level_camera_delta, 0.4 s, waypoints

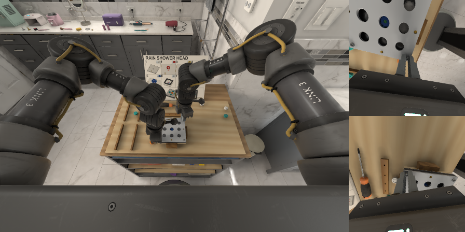R 52 557 382, 0 100 0, 36 0 -93, 8. L -80 557 253, 0 100 0, 4 0 -100, 8. Base. Head 0 54. Camera 646, 0 81 58, 100 0 0

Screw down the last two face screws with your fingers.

R500500500500608500497 L501500499500612500497 B500500500
